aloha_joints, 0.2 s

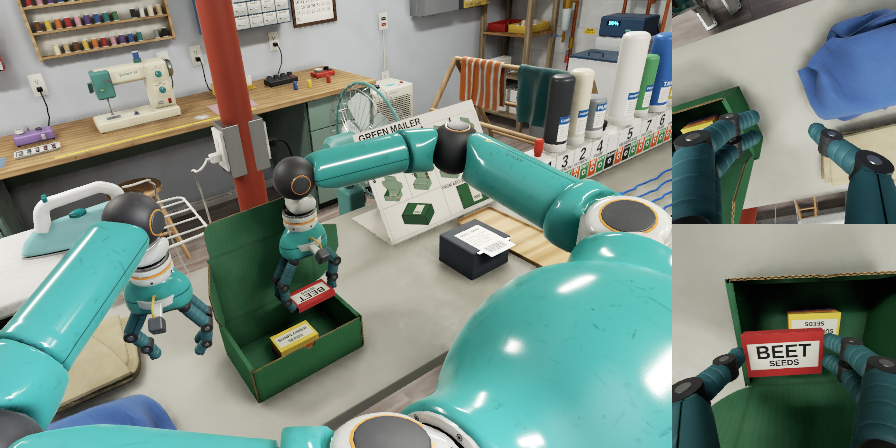R joints 118 43 -77 88 99 -90 -10, 523 -29 122, -1 1 -100, 16 99 1, 77, tips 0 -48 146, 12 47 147, -12 47 147. L joints 105 74 -58 103 96 -97 -65, 523 234 174, 10 -3 -99, 50 87 3, 50, tips 0 34 146, 12 -33 146, -12 -32 146. Torso joints 396. Base. Camera -72 392 674, 66 -56 -49, -68 -73 -9
[1.825, 1.296, -1.020, 1.805, 1.679, -1.691, -1.139, 0.39, 0.000, 0.034, 0.146, 0.012, -0.033, 0.146, -0.012, -0.032, 0.146, 2.058, 0.758, -1.336, 1.532, 1.728, -1.572, -0.180, 0.61, 0.000, -0.048, 0.146, 0.012, 0.047, 0.147, -0.012, 0.047, 0.147, 0.396, 0.000, 0.000, 0.000]

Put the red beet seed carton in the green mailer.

[1.824, 1.295, -1.021, 1.804, 1.679, -1.689, -1.139, 0.40, 0.000, 0.034, 0.146, 0.012, -0.033, 0.146, -0.012, -0.033, 0.147, 2.052, 0.648, -1.353, 1.447, 1.697, -1.540, -0.162, 0.49, 0.000, -0.038, 0.146, 0.012, 0.039, 0.147, -0.012, 0.039, 0.147, 0.396, 0.000, 0.000, 0.000]
